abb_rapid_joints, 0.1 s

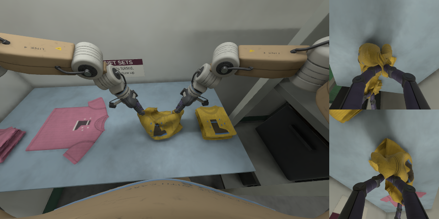R joints 97 19 -103 91 -56 4 5, 447 -67 171, 14 35 -93, -93 36 0, 0, tips 0 -6 147, 0 10 148. L joints 106 24 -116 101 -48 6 12, 433 116 173, 14 -31 -94, 91 41 0, 0, tips 0 6 147, 0 -11 148. Torso joints 555. Base. Head 0 52. Camera 95 0 617, 61 0 -79, 0 -100 0
T_ROB_R: MoveAbsJ [96.7,18.8,-103.3,91.2,-56.4,3.6,5.1], vmax, fine, tool0;
T_ROB_R: g_MoveTo 0.1;
T_ROB_R: Set_thumb [0.0,-6.2,147.0];
T_ROB_R: Set_index [0.0,10.4,148.2];
T_ROB_L: MoveAbsJ [105.9,24.1,-116.3,100.6,-48.2,6.3,12.3], vmax, fine, tool0;
T_ROB_L: g_MoveTo 0.2;
T_ROB_L: Set_thumb [0.0,5.9,146.6];
T_ROB_L: Set_index [0.0,-11.0,148.1];
Set_torso [555.1];
Set_base [0.0,0.0,0.0];
Set_head [0.1,52.0];

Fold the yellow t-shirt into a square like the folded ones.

T_ROB_R: MoveAbsJ [97.1,18.7,-103.3,91.2,-56.8,4.1,4.8], vmax, fine, tool0;
T_ROB_R: g_MoveTo 0.0;
T_ROB_R: Set_thumb [0.0,22.2,129.5];
T_ROB_R: Set_index [0.0,-30.4,120.5];
T_ROB_L: MoveAbsJ [106.4,24.1,-116.3,100.6,-48.5,6.8,11.9], vmax, fine, tool0;
T_ROB_L: g_MoveTo 0.5;
T_ROB_L: Set_thumb [0.0,-20.5,129.4];
T_ROB_L: Set_index [0.0,30.5,120.5];
